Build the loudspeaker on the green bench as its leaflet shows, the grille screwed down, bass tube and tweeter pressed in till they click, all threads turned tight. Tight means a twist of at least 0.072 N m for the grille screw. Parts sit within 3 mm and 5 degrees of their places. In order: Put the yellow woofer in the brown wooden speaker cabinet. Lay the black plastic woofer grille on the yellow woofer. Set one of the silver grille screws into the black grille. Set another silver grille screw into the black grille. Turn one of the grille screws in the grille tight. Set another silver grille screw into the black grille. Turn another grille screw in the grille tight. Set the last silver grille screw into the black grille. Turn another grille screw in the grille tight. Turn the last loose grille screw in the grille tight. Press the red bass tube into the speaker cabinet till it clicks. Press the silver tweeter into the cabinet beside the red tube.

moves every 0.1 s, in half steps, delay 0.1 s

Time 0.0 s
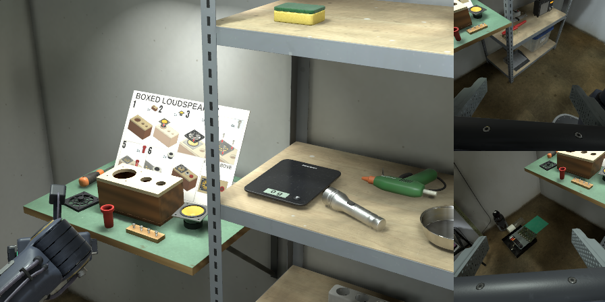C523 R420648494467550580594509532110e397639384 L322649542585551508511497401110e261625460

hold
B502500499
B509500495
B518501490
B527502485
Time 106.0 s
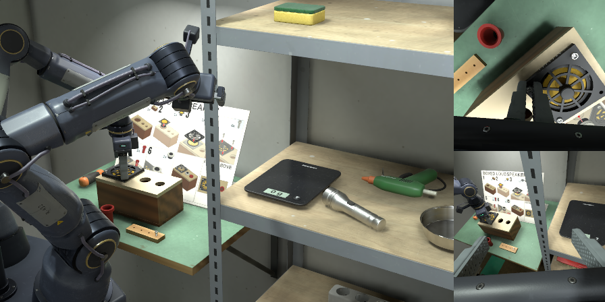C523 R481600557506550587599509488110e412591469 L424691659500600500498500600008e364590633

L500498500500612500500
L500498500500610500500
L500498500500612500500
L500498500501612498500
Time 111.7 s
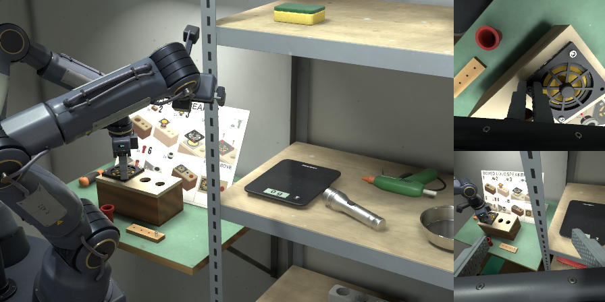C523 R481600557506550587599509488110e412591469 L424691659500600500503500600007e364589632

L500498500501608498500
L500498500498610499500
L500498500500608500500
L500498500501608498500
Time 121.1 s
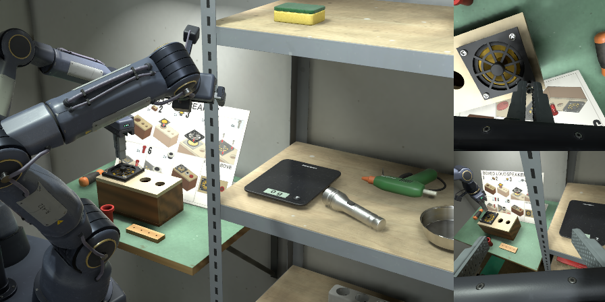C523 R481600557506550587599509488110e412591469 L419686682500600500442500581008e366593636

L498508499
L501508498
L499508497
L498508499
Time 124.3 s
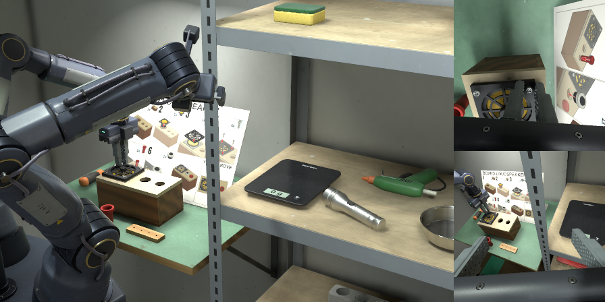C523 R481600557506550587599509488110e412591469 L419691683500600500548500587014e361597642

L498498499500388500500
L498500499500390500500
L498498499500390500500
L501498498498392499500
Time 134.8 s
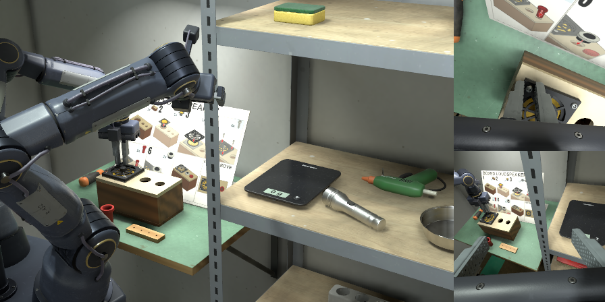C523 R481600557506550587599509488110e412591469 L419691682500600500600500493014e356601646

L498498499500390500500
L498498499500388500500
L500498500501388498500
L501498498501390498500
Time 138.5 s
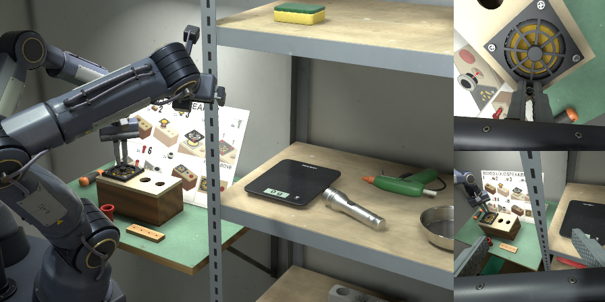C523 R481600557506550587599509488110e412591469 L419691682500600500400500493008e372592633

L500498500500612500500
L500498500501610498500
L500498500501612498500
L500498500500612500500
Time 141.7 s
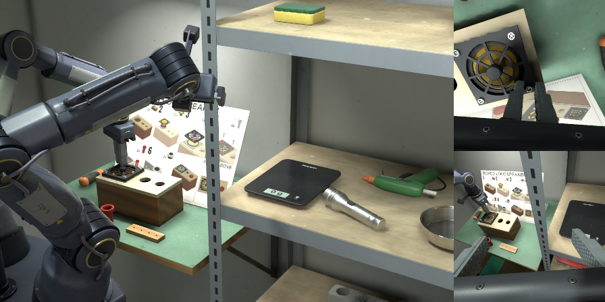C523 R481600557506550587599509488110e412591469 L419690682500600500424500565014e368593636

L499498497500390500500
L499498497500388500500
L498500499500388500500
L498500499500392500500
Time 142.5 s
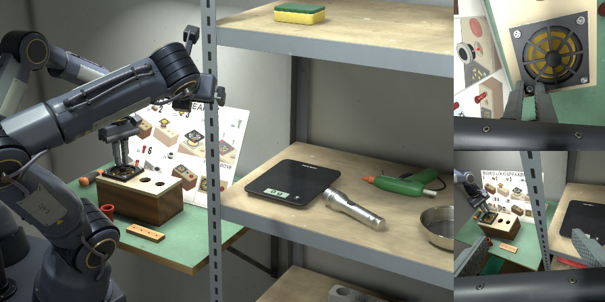C523 R481600558506550587599509488110e412591469 L419690683500600500442500419014e379592628

L498500499500400500486
L498500499500438500500
L498500499500490500500
L499500497500544500500
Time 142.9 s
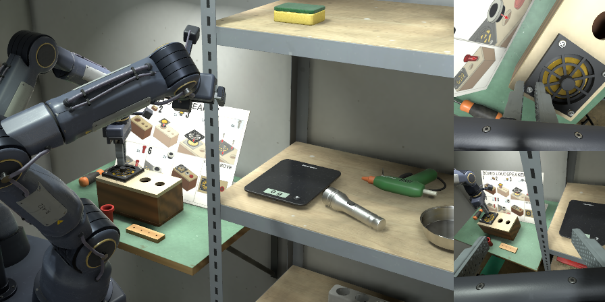C523 R481600557506550587599509488110e412591469 L419690682500600500495500400013e382592626

L498500499500584500500
L498500499501602498500
L498498499501608498500
L498498499500612500500
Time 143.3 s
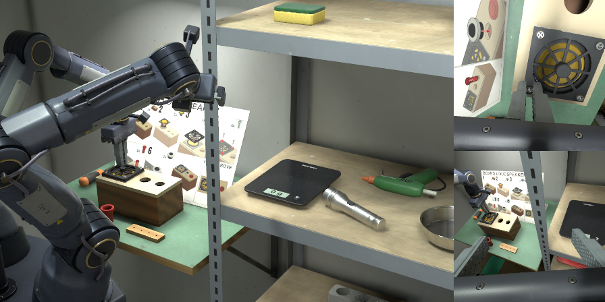C523 R481600557506550587599509488110e412591469 L419690682500600500430500429008e377592629

L498498499500610500500
L500498500500610500500
L500498500501612498500
L500498500501610498500
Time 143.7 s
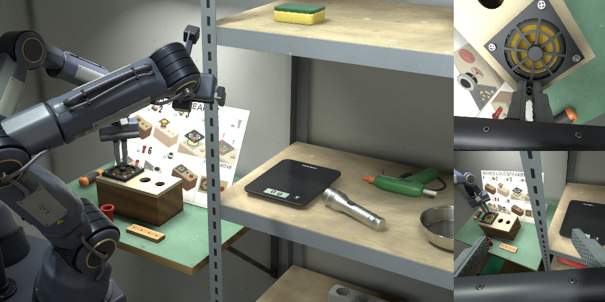C523 R481600557506550587599509488110e412591469 L419691682500600500400500494008e372593634

L500498500500610500500
L500498500501612498500
L500498500501612498500
L498498499500610500500
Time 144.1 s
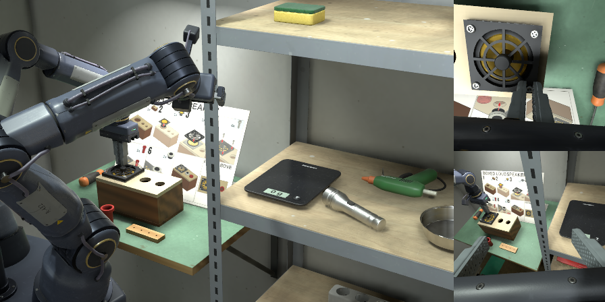C523 R481600557506550587599509488110e412591469 L419691682500600500428500569008e367594637

L498498499500612500500
L499498497501610498500
L499498497501612498500
L499498497500610500500
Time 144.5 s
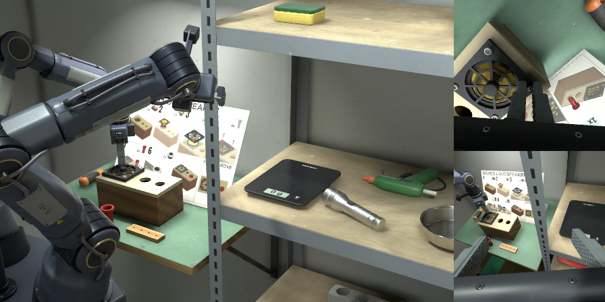C523 R481600558506550587599509488110e412591469 L419691682500600500513500599008e362596641

L499498497500612500500
L499498497501612498500
L499498497501610498500
L499498497500610500500e478518518
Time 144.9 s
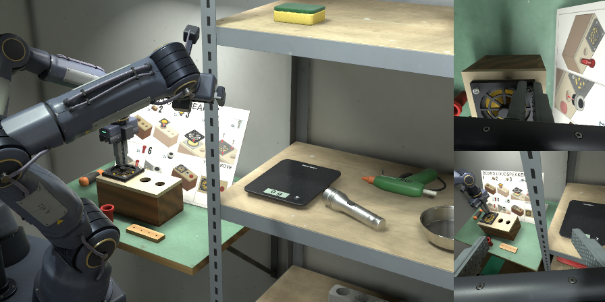C523 R481600558506550587599509488110e412591469 L419691683500600500576500565008e358599644

L499498497500610500500
L499498497501612498500
L499498497501606498510
L499498497500562500506
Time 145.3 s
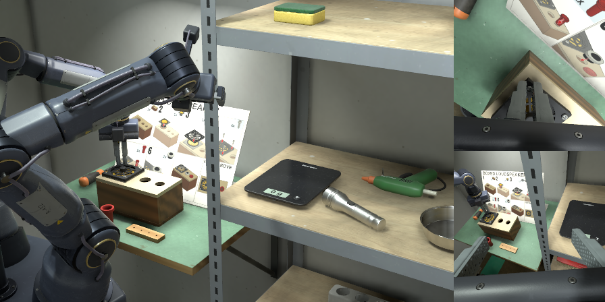C523 R481600558506550587599509488110e412591469 L419691682500600500599500488008e355603648

L499498497500516500500
hold
hold
hold
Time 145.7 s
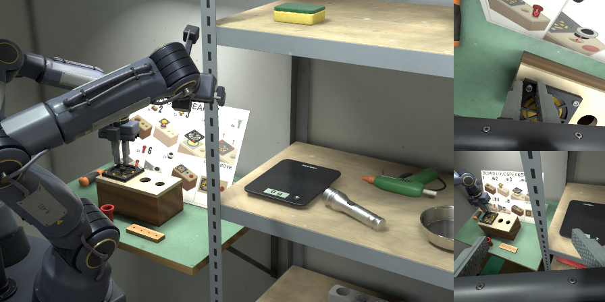C523 R481600557506550587599509488110e412591469 L419690682500600500596500472014e354603648

hold
hold
L498498499500456500500
L498498499500412500500
L500498500500394500500
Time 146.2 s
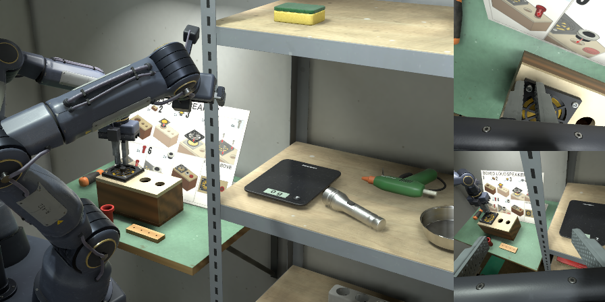C523 R481600558506550587599509488110e412591469 L419691682500600500600500494014e356602647

L498500499501392498500
L499498497501388498500
L499498497498388499500
L500498500498388499500
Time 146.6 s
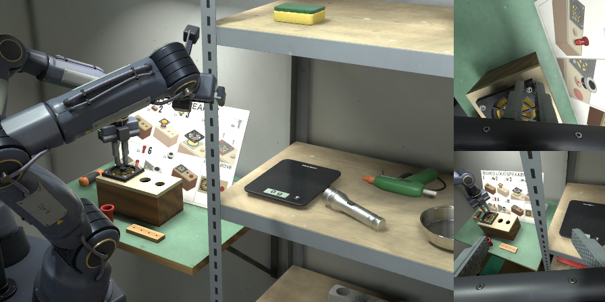C523 R481600558506550587599509488110e412591469 L419691682500600500573499569014e359598643

L498500499500390500500
L499498497500390500500
L499498497500390500500
L498500499500390500500
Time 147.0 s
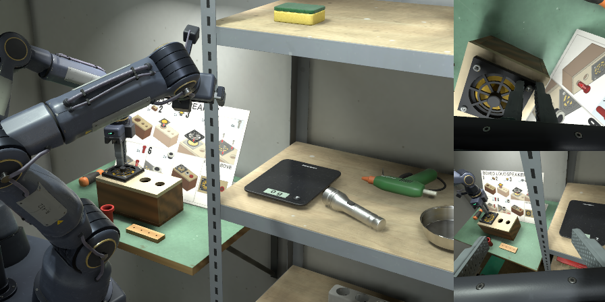C523 R481600557506550587599509488110e412591469 L419690682500600500498500600014e364596640

L498500499498388499500
L499498497498388499500
L501498498500390500500
L498500499500390500500
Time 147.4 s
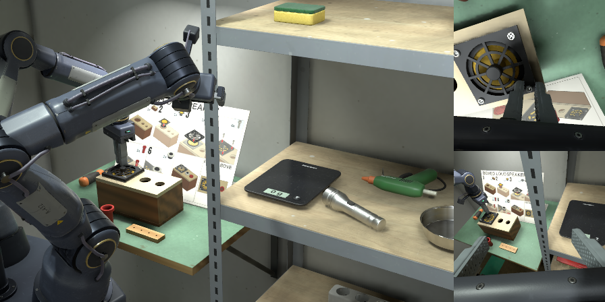C523 R481600558506550587599509488110e412591469 L419690682500600500425500566014e368594636

L498500499500388500500
L498498499498390499500e517496488
L499500497498388499500
L498500499500388500500
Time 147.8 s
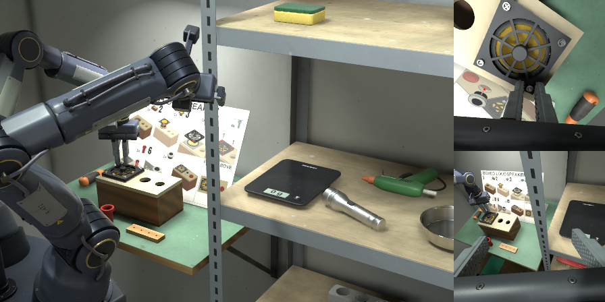C523 R481600557506550587599509488110e412591469 L419690682500600500401500488014e373592633

L499500497500390500500
L499500497500392500500
L499500497500390500500
L499500497500390500500
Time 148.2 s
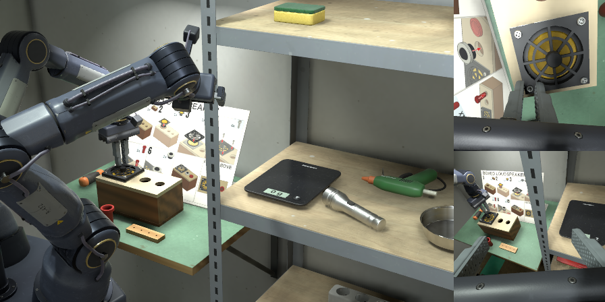C523 R481600557506550587599509488110e412591469 L419690683500600500441500419014e379592628

L499500497500396500486
L499500497500440500500
L498500499500490500500
L498500499500542500500
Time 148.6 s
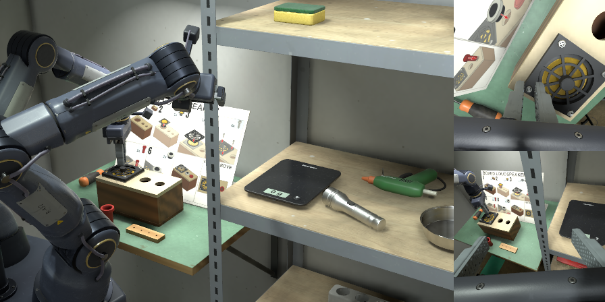C523 R481600557506550587599509488110e412591469 L419690682500600500494500400014e382592626

L498500499501582498500
L498500499501602498500
L498500499500608500500
L498500499500612500500
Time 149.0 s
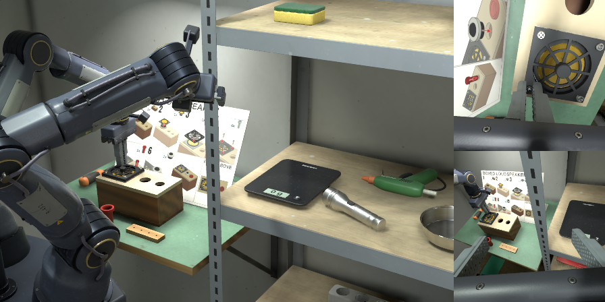C523 R481600557506550587599509488110e412591469 L419690682500600500439500420008e377592629

L498498499500610500500
L498498499500608500500
L500498500501608498500
L500498500501608498500
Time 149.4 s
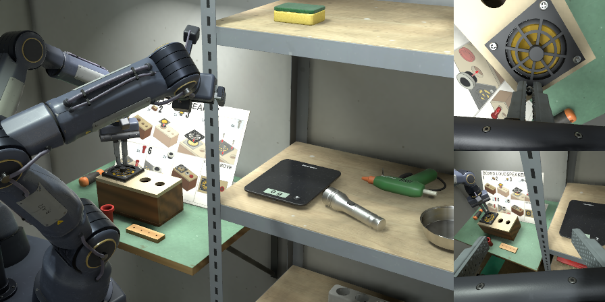C523 R481600557506550587599509488110e412591469 L419691682500600500400500501007e372593633

L500498500500606500500
L500498500500610500500
L500498500501608498500
L498498499501610498500
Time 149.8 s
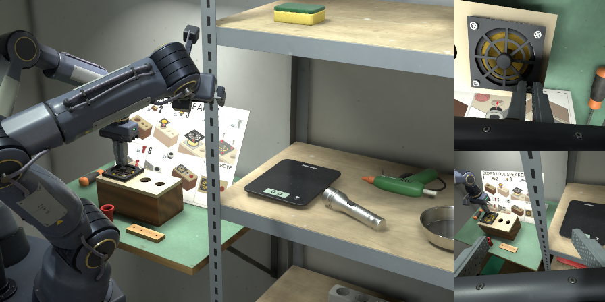C523 R481600557506550587599509488110e412591469 L419691682500600500425500566007e367594637

L498498499501610498500
L498498499500608500500
L498498499500608500500
L499498497501610498500
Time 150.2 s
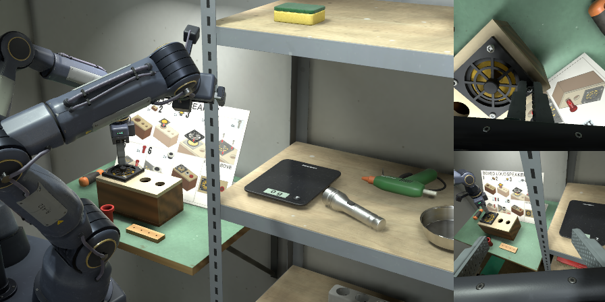C523 R481600558506550587599509488110e412591469 L419691682500600500496500600007e363596641

L499498497501612498500
L499498497500610500500
L499498497500608500500
L499498497500608500500
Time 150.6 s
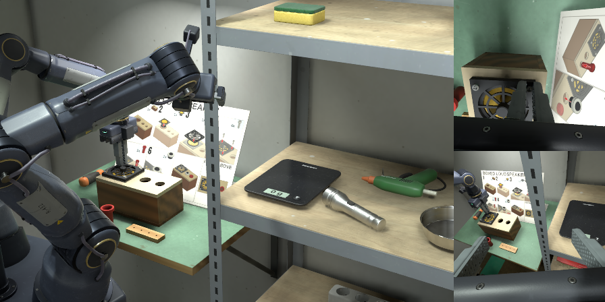C523 R481600558506550587599509488110e412591469 L419691683500600500571500571008e359599644

L498498499502608501500e480518519
L498498499502610501500
L498498499500600500510
L499498497500560500506
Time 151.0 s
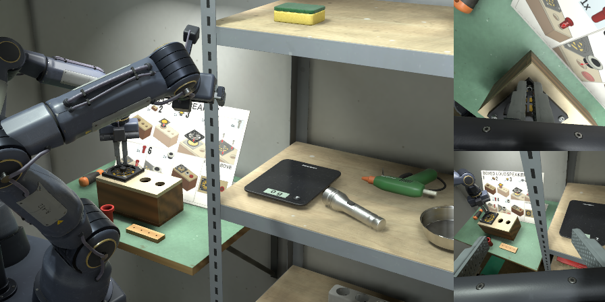C523 R481600558506550587599509488110e412591469 L419691682500600500600500498008e355603648

L499498497500518500500
hold
L498500499
hold
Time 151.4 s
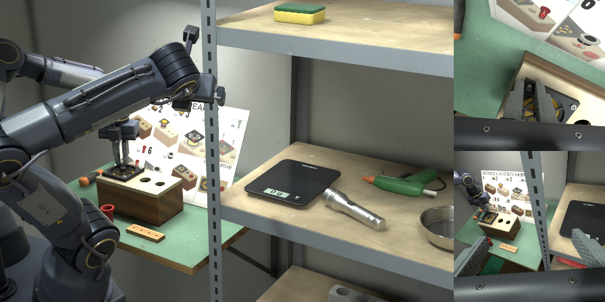C523 R481600558506550587599509488110e412591469 L419690682500600500598500482014e355603648

hold
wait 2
L499488497500498500500
L497480496501492498500
L496482494501476498500
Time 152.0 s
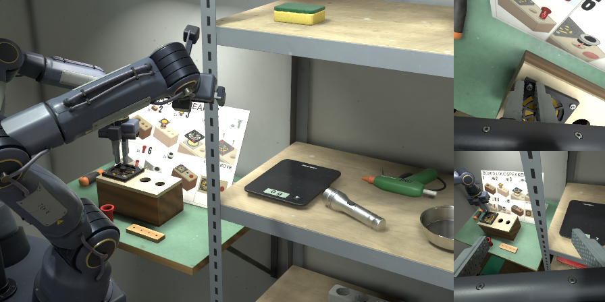C523 R481600558506550587599509488110e412591469 L419688682500600500599500487014e354602647

L492490489500458500500
L490492484500436500500
L487494481498418499500
L485496480498408499500
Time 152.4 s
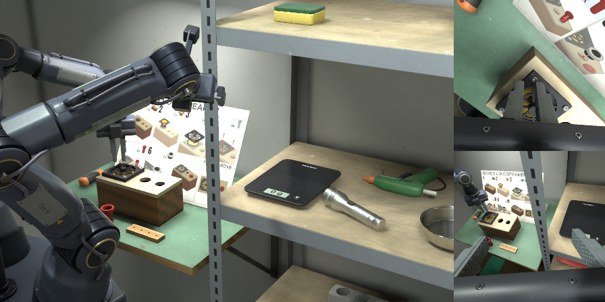C523 R481600557506550587599509488110e412591469 L417687679501600500593499537014e354598644

L486498478500406500500
L486498478500404500500
L486498478500402500500
L486498478498404499500
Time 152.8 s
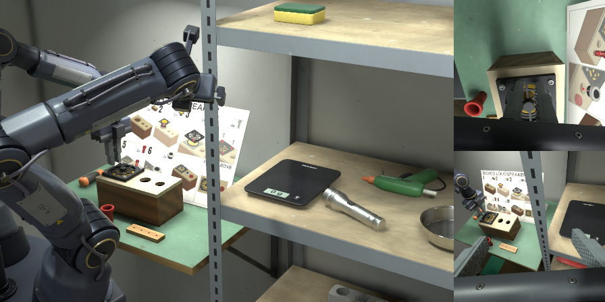C523 R481600557506550587599509488110e412591469 L414687675500600501552499585014e354592638

L486498478498404499500
L485498480500402500500
L486498478499404502500
L487498481498414499500
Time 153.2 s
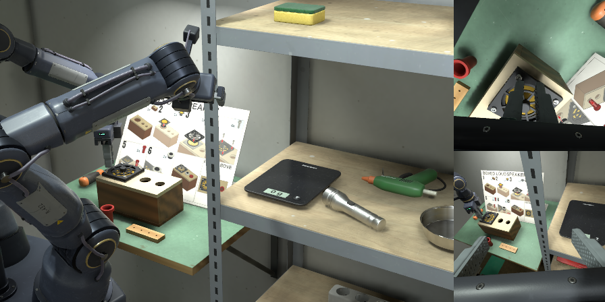C523 R481600557506550587599509488110e412591469 L411687670500600500483500599014e355588633

L488500483498426499500
L491500487500446500500
L495498491500468500500
L495498496500486500500
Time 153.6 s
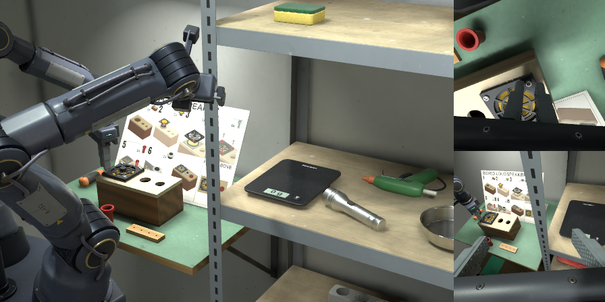C523 R481600557506550587599509488110e412591469 L410687668501600500444500583014e356586629

L498498499500496500500
hold
hold
L499508497
L499516497
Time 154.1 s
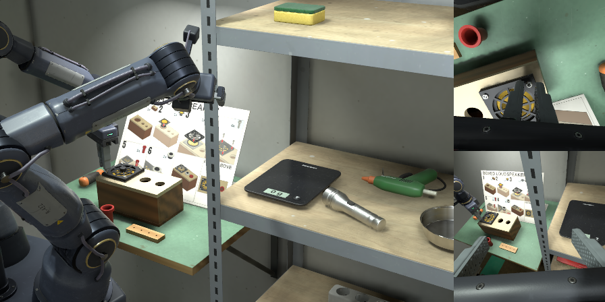C523 R481600557506550587599509488110e412591469 L410687668501600500443500582014e356586629

L498516499
L498514499
hold
hold
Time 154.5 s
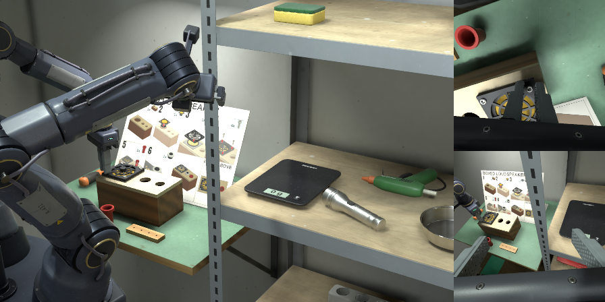C523 R481600557506550587599509488110e412591469 L410690668500600500443500582014e357587631

hold
L498500499500500500486
hold
hold
L500498500
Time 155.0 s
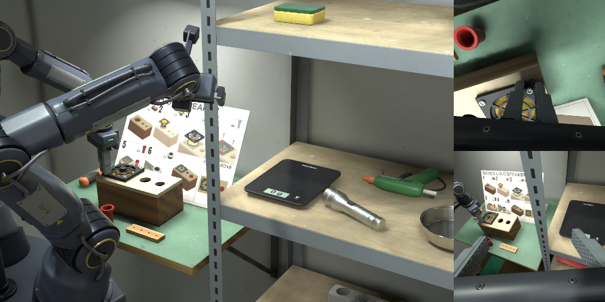C523 R481600557506550587599509488110e412591469 L410691668500600500443500582008e357587631

hold
hold
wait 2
L500498500500546500500
L500498500500592500500
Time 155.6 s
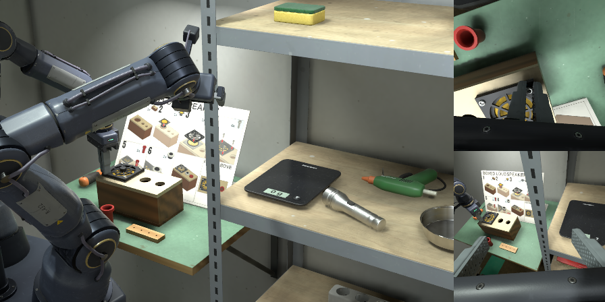C523 R481600557506550587599509488110e412591469 L410691668500600500446500584008e356587631

L500498500500612500500
L500498500500614500500
L501498498501612498500
L501498498501612498500
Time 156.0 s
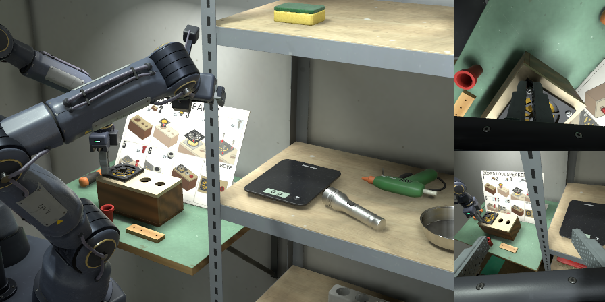C523 R481600557506550587599509488110e412591469 L410691668500600500525500597008e353589635

L499498497500610500500
L499498497500610500500
L499498497500610500500
L499498497500610500500
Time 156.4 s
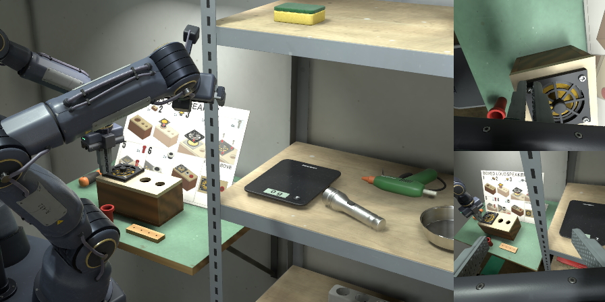C523 R481600558506550587599509488110e412591469 L410691668500600500588500547008e349592638

L499498497500610500500e478518518
L499498497500604500510
L498498499500560500506
L498498499500510500500
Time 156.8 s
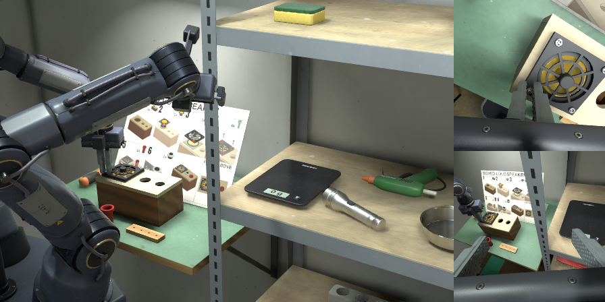C523 R481600558506550587599509488110e412591469 L410691668500600500596500473008e346595641

L498498499500456500500
L499498497501416498500
L499500497501396498500
L498500499500390500500
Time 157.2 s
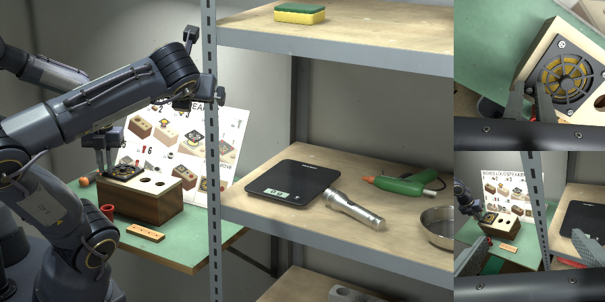C523 R481600557506550587599509488110e412591469 L410690668500600500599500512014e348593639

L498498499500390500500
L498498499500390500500
L499500497498388499500
L499500497498388499500
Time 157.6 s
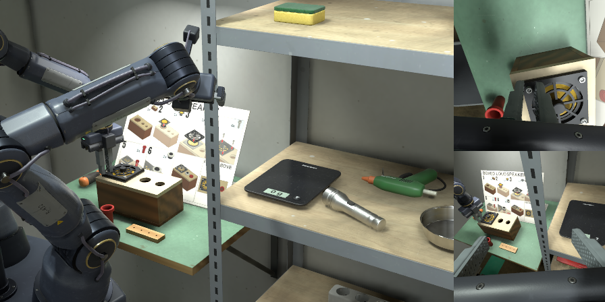C523 R481600557506550587599509488110e412591469 L410691668500600500557500582014e352590635

L498498499500392500500
L498498499500390500500
L500500500500390500500
L499500497500390500500
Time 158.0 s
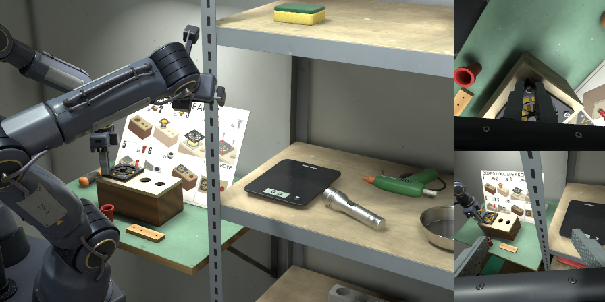C523 R481600557506550587599509488110e412591469 L410691668500600500479500598014e356588632

L499498497498388499500
L500500500498390499500
L500500500500388500500
L498500499500390500500
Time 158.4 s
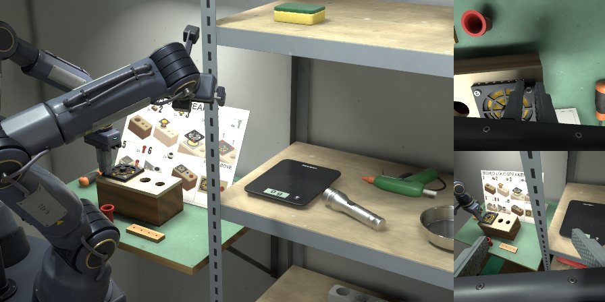C523 R481600557506550587599509488110e412591469 L410691668500600500408500540014e360586628

L498500499500390500500
L499500497500390500500
L499500497500390500500
L498500499500388500500
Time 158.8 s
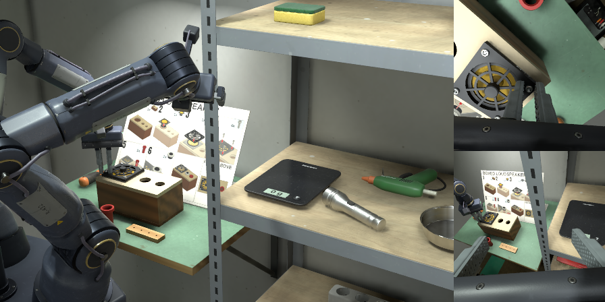C523 R481600557506550587599509488110e412591469 L410691668500600500405500470014e365584624

L498500499500388500500
L501500498500388500500
L500500500500390500500e520496485
L498500499500398500486
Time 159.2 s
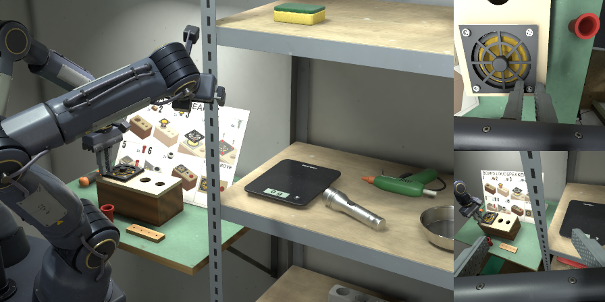C523 R481600557506550587599509488110e412591469 L410690668500600500458500409014e370584621

L497500501500438500500
L497500501500490500500
L498500499501544498500
L498500499501584498500
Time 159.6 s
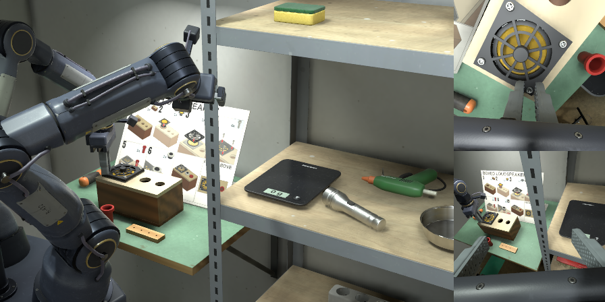C523 R481600557506550587599509488110e412591469 L410690668500600500481500402008e371583620

L498500499500604500500
L498500499500610500500
L498500499500614500500
L498500499500612500500
